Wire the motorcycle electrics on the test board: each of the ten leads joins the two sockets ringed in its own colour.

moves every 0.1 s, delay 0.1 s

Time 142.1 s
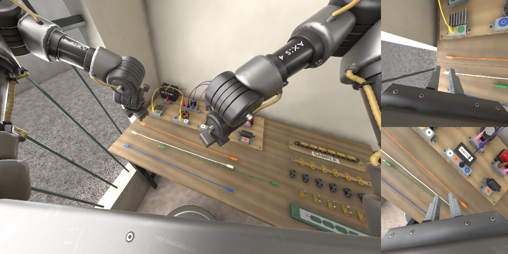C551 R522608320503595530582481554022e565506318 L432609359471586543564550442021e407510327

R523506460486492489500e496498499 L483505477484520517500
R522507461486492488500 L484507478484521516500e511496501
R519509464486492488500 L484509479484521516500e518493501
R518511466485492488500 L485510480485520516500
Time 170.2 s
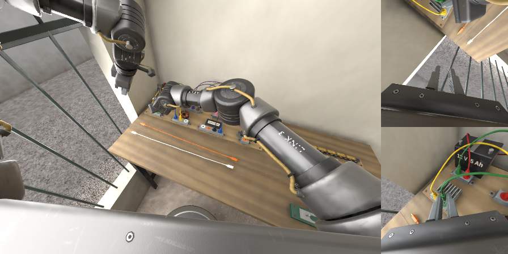C551 R450624392466567566589500546012e528556321 L426581371454585525495526404021e417493319

R496510495
R499509498
R500508499
R500506500
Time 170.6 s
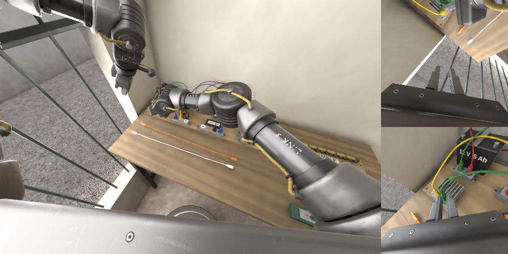C551 R449628391466567566589500546012e527559321 L426581371454585525495526404021e417493319

R500507500
R500506500
R501505499
hold
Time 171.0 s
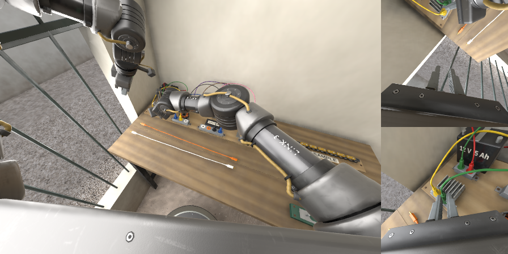C551 R449630391466566567589500546012e526560321 L426581371454585525495526404021e417493320

hold
hold
hold
R500505500
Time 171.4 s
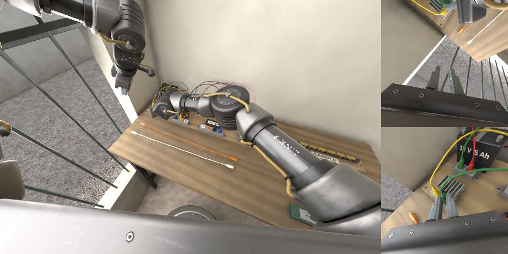C551 R449630391466566567589500546012e526560320 L426581371454585525495526404021e417493319

R500508500 L500500500
R500511500e500511498
R500513500e501514498
R501514500
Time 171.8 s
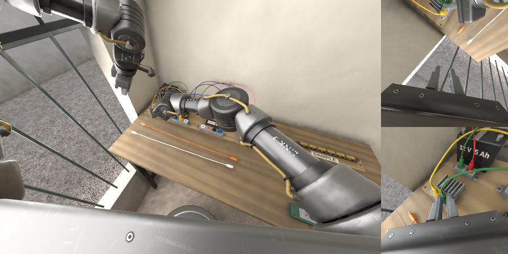C551 R449631392465565567589500546012e526563321 L426581371454585525495526404021e417493320

R501513500
R501512500
hold
hold
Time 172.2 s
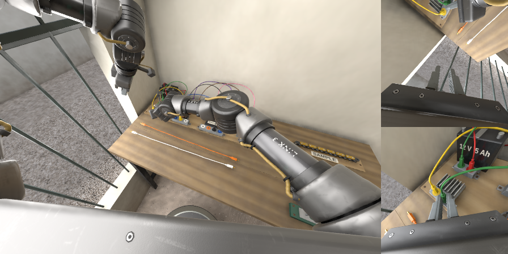C551 R449632392465565568589500546012e527564321 L426581371454585526495526404021e417493320

hold
R500505500
R500500500
R500499500
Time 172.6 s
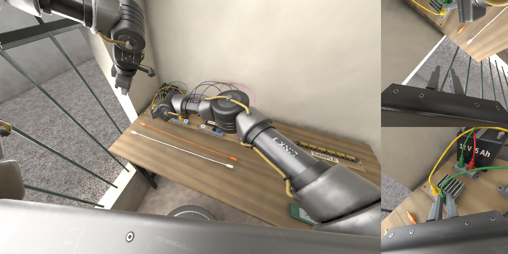C551 R449631391466566567589500546012e527563320 L426581371454585525495526404021e417493319

hold
hold
hold
hold
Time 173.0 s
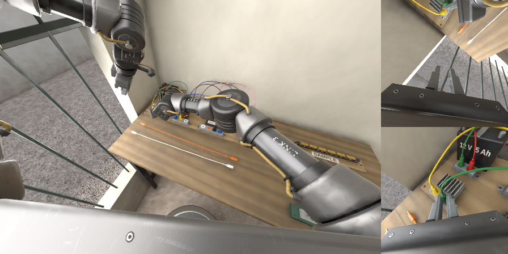C551 R449631391466567566589500546012e527563320 L426581371454585525495526404021e417492319

R500499500499500500510
hold
hold
hold
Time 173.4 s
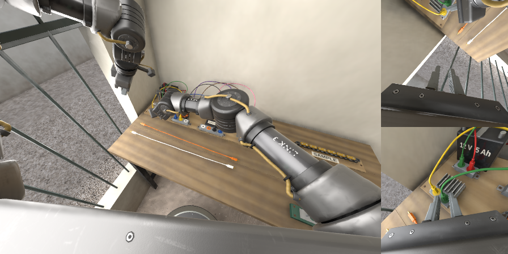C551 R449631391466567566589500546022e527563320 L426581371454585525495526404021e417493319

R503497497 L499501499499501500500
R507491491 L498501497498502502500
R514483484 L497503493497504504500
R522477477500499499500 L497506491497505505500e507499501
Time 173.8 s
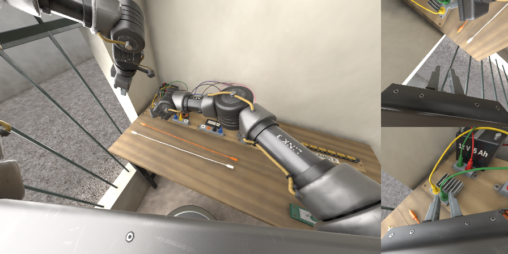C551 R452628388466567566589500546022e532560322 L425582369453585525492524403021e418493319

R533472473499499498500 L496511490496506506500e511498500
R541468469498499498500 L495517489496506507500e514500502
R548468466496498497500 L494521489496506506500
R553472464495498495500 L495523490496505505500
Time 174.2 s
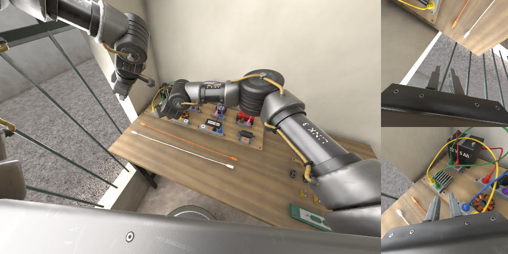C551 R466616376466569564588499548022e550549327 L423588366448582524482517403021e422493320

R555479462493497493500e545471502 L495523491496505505500
R555485459492496491500e540470499 L496523492497504504500
R556489457491495489500e536472497 L496522493498504504500
R556493456490495488500e532473495 L497521493498503503500
